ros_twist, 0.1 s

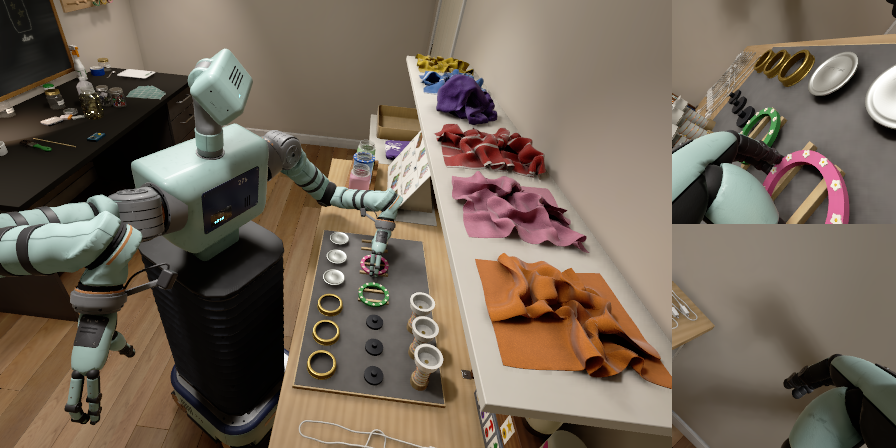R 358 -460 321, 0 0 -100, 50 -87 0, 81, tips 13 -10 103, 18 89 104, 3 90 105. L 396 294 29, 1 -2 -100, -43 90 -2, 81, tips 13 9 103, 18 -88 104, 3 -88 105. Base. Camera 758 -533 852, -42 67 -61, 81 58 7

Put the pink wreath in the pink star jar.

right_twist: {linear: {x: 0.000, y: 0.000, z: 0.000}, angular: {x: 0.00, y: 0.00, z: 0.00}}
right_gripper: {position: 0.081}
right_thumb: {thumb_x: 0.000, thumb_y: 0.000, thumb_z: 0.000}
right_index: {index_x: 0.000, index_y: 0.000, index_z: 0.000}
right_middle: {middle_x: 0.000, middle_y: 0.000, middle_z: 0.000}
left_twist: {linear: {x: 0.000, y: 0.000, z: 0.092}, angular: {x: 0.00, y: 0.00, z: 0.09}}
left_gripper: {position: 0.070}
left_thumb: {thumb_x: 0.000, thumb_y: -0.033, thumb_z: 0.009}
left_index: {index_x: -0.009, index_y: 0.032, index_z: 0.003}
left_middle: {middle_x: -0.001, middle_y: 0.045, middle_z: -0.004}
cmd_vel: {linear: {x: 0.000, y: 0.000}, angular: {z: 0.00}}
